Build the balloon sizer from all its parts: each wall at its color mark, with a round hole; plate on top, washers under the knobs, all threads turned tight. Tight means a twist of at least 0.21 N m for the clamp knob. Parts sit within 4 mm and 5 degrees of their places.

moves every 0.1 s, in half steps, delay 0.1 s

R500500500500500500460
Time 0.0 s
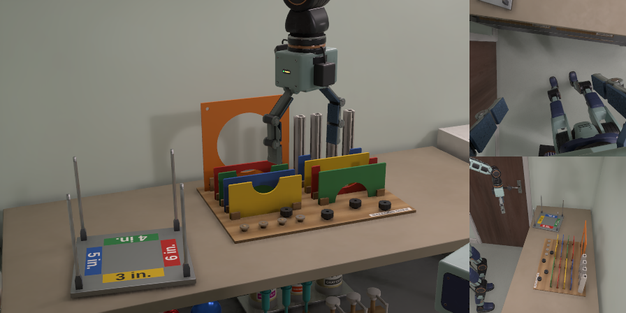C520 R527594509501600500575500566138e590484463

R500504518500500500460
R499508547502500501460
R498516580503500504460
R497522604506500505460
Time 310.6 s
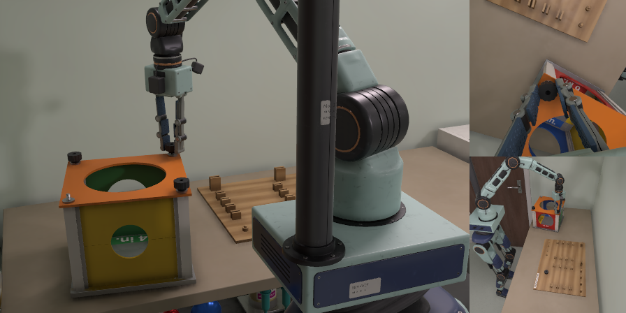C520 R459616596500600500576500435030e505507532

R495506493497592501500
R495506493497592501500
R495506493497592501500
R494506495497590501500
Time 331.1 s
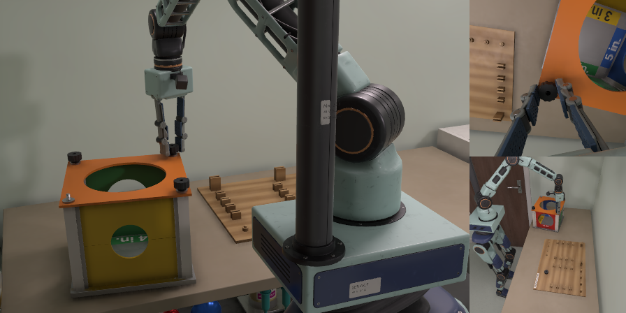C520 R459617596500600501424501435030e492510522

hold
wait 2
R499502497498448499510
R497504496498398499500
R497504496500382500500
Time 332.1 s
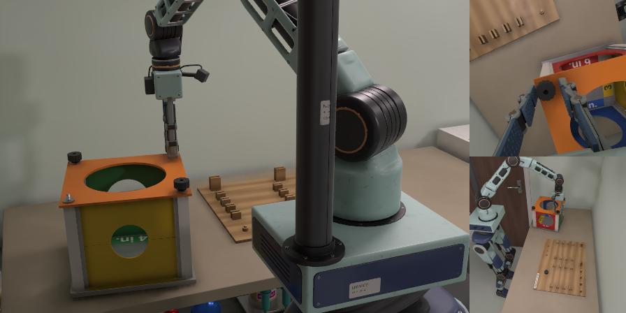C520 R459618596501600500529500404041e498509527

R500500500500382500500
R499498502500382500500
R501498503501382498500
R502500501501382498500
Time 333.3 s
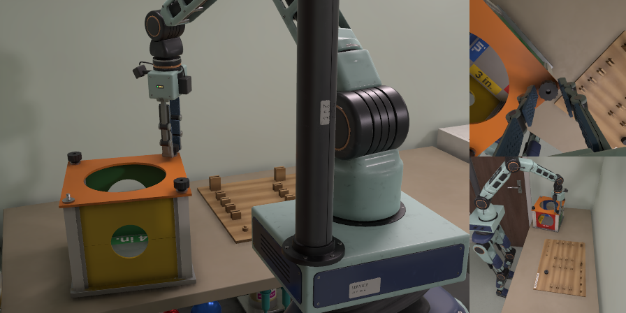C520 R459618596500600503517497598041e515507539

R500500500501382498500
R500500500501382498500
R500500500499382497500
R502500501499382497500
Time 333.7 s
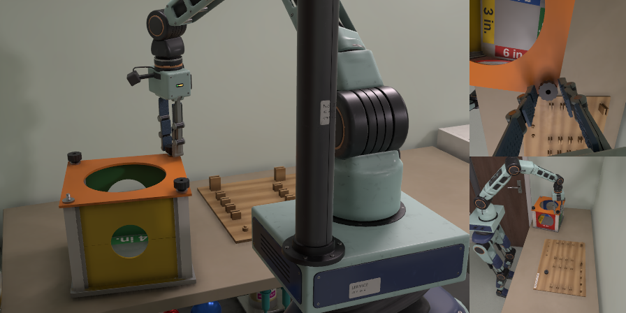C520 R459618596499600502434498575041e520509543

R500500500501398498460
R500500500502480501500
R500500500499564502500
R498500499499606502500
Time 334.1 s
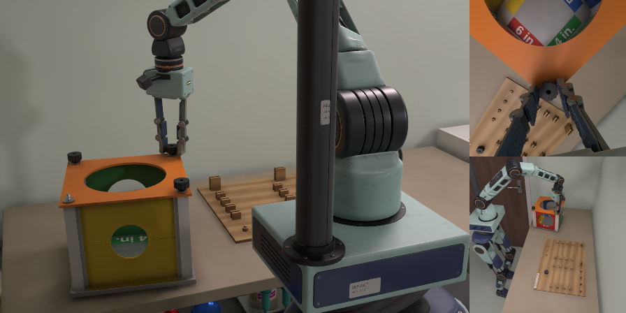C520 R458618596499600501410498544031e524511547

R501500498499614502500
R501500498499612502500
R501500498499612502500
R501500498499614502500
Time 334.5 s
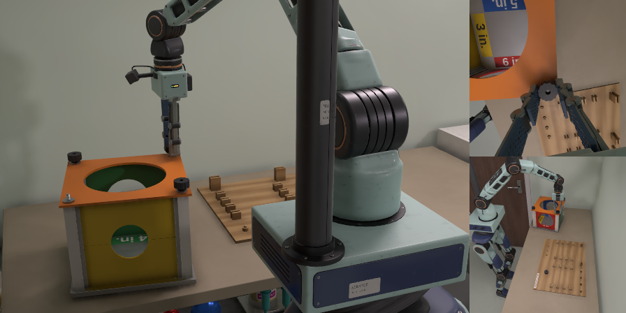C520 R459618596499600502473498596030e519508542

R501500498499612502500
R501500498499614502500
R501500498499614502500
R501500498499612502500
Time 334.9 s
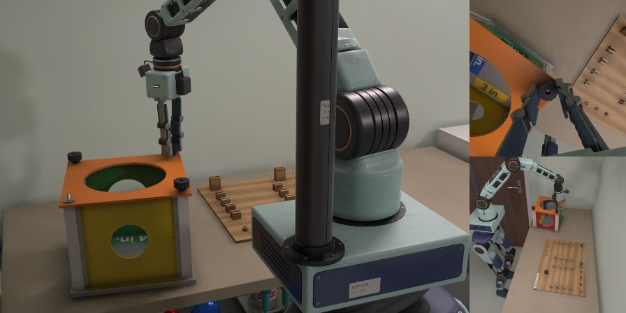C520 R459618596500600503555498584030e513507538

R502500496499610502500
R502502496499598502500
R502502496498582504500
R502502496498576504500
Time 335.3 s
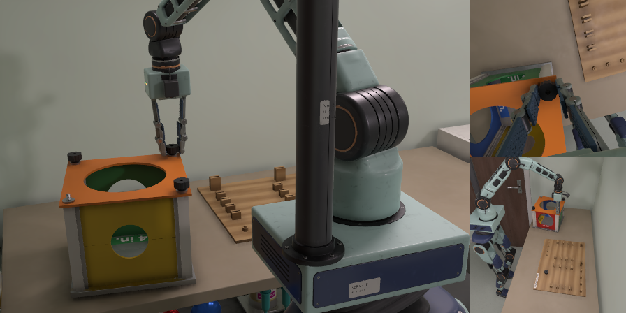C520 R459618596502600503597498522030e508507534

R500502496497574501500
R500502496497574501500
R500502496496574503500
R500502496498574504500
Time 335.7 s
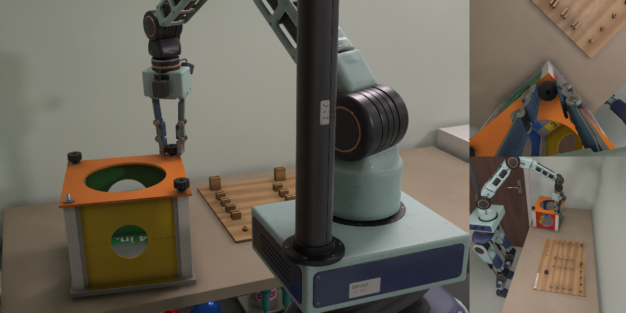C520 R459618596502600502594499467030e504507531

R500502496499574502500
R500502496499572502500
R500502496499574502500
R500502496499574502500
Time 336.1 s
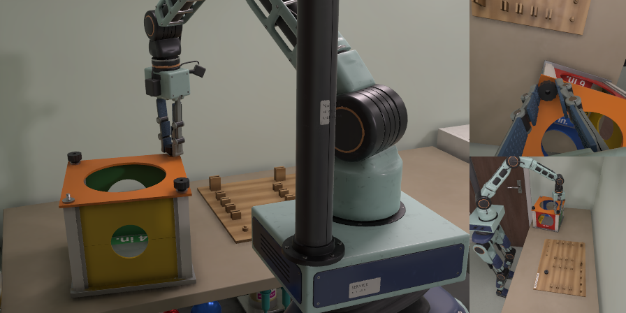C520 R459618596502600501563500422030e501508529

R500502496499574502500
R500502496499574502500
R500502496499572502500
R500500500500488500500
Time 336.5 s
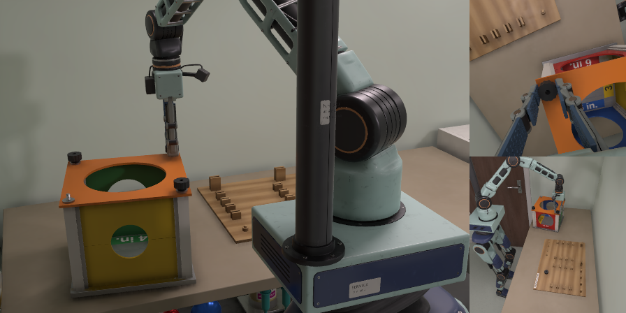C520 R459617596501600500512500401030e498509527

hold
hold
hold
hold
R500500500500526500500
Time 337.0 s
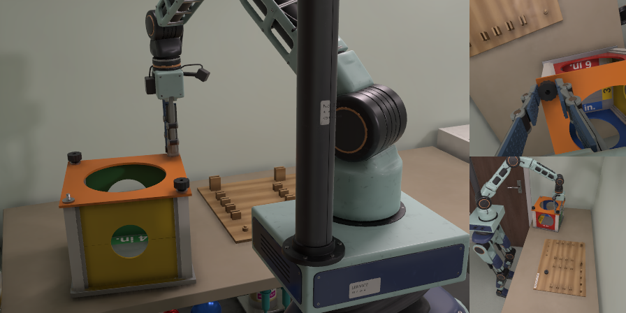C520 R459618596501600500523500403030e498509528

R500500500500550500500
R500500500500538500500
hold
hold
